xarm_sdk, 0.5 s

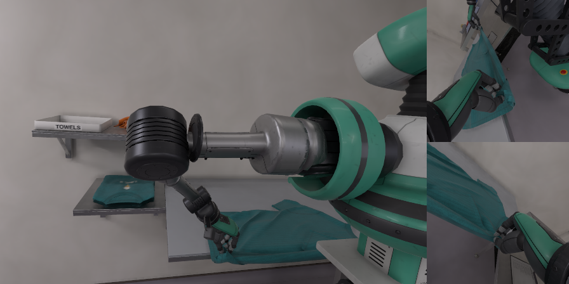R 258 -287 875, 28 0 -96, 96 -1 28, 0, tips 13 45 122, 16 58 126, 3 57 125, -12 51 122, -28 53 109. L 277 295 880, 25 0 -97, -2 100 -1, 0, tips 18 -42 123, 24 -58 126, 4 -56 126, -13 -50 122, -28 -51 109. Base. Camera -357 515 1354, 95 -24 -19, -22 -97 9
right.set_servo_cartesian([257.6, -287.3, 875.1, 163.9, -0.4, 89.4])
right.set_gripper_position(0)
right.move_thumb(13.2, 45.3, 121.9)
right.move_index(16.4, 58.2, 125.8)
right.move_middle(3.5, 56.9, 124.7)
right.move_ring(-12.4, 51.3, 122.0)
right.move_little(-27.6, 53.2, 109.3)
left.set_servo_cartesian([277.0, 295.1, 879.9, -179.7, 14.6, -178.7])
left.set_gripper_position(1)
left.move_thumb(17.7, -42.0, 122.8)
left.move_index(23.7, -58.0, 126.3)
left.move_middle(3.9, -56.2, 125.7)
left.move_ring(-12.5, -50.1, 121.8)
left.move_little(-27.7, -51.5, 109.2)
base.move(0.0, 0.0, 0.0)

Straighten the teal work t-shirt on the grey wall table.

right.set_servo_cartesian([257.4, -286.1, 854.3, 164.3, -0.5, 89.4])
right.move_thumb(18.9, 70.5, 108.7)
right.move_index(19.3, 37.8, 117.7)
right.move_middle(4.4, 48.7, 120.9)
right.move_ring(-12.4, 51.1, 121.9)
right.move_little(-27.5, 53.2, 109.3)
left.set_servo_cartesian([275.6, 295.4, 864.0, -179.6, 14.9, -178.7])
left.set_gripper_position(0)
left.move_thumb(19.2, -70.1, 108.2)
left.move_index(19.9, -37.9, 117.7)
left.move_middle(4.5, -45.9, 120.7)
left.move_ring(-12.5, -50.5, 121.8)
left.move_little(-27.7, -51.4, 109.2)
